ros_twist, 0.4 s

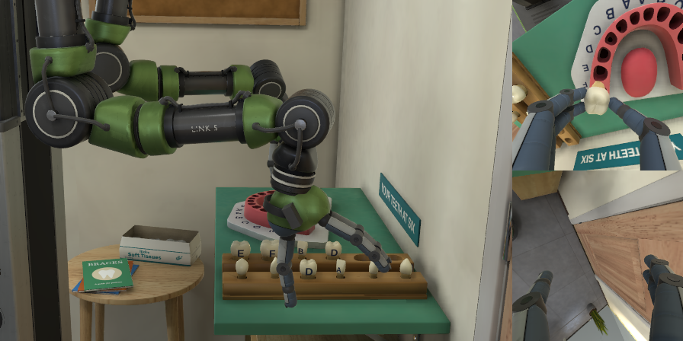R 488 -264 169, 50 -5 -87, 86 -9 50, 126, tips 0 -75 146, 12 74 147, -12 74 147. L 376 356 138, 11 -10 -99, 34 94 -6, 28, tips 0 23 145, 12 -22 147, -12 -22 146. Base. Camera 473 -1195 581, -10 96 -27, 99 11 2

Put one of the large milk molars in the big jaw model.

right_twist: {linear: {x: 0.001, y: 0.000, z: 0.000}, angular: {x: 0.00, y: 0.00, z: 0.00}}
right_gripper: {position: 0.126}
right_thumb: {thumb_x: 0.000, thumb_y: 0.000, thumb_z: 0.000}
right_index: {index_x: 0.000, index_y: 0.000, index_z: 0.000}
right_middle: {middle_x: 0.000, middle_y: 0.000, middle_z: 0.000}
left_twist: {linear: {x: -0.005, y: 0.004, z: -0.002}, angular: {x: 0.00, y: 0.00, z: 0.00}}
left_gripper: {position: 0.013}
left_thumb: {thumb_x: 0.000, thumb_y: 0.000, thumb_z: 0.000}
left_index: {index_x: 0.000, index_y: 0.000, index_z: 0.000}
left_middle: {middle_x: 0.000, middle_y: 0.000, middle_z: 0.000}
cmd_vel: {linear: {x: 0.000, y: 0.000}, angular: {z: 0.000}}
